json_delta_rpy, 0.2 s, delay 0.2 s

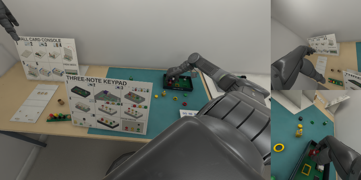R 350 -554 33, 1 0 -100, 68 73 0, 7, tips 16 30 124, 17 60 125, 7 45 63, -10 43 56, -22 42 51. L 601 60 468, 0 0 -100, -100 0 0, 96, tips 15 12 123, 21 -106 124, 4 -106 125, -13 -107 122, -28 -104 102. Base. Head -35 52. Camera 54 -46 644, 50 -35 -79, -57 -82 0

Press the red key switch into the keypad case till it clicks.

{"right": {"position": {"x": 0.4, "y": -0.5, "z": 2.7}, "grip": 0.12, "thumb": {"thumb_x": 0.5, "thumb_y": -3.2, "thumb_z": 0.3}, "index": {"index_x": -0.2, "index_y": 2.8, "index_z": 0.4}}, "left": {"position": {"x": 0.8, "y": -0.7, "z": -0.4}}}
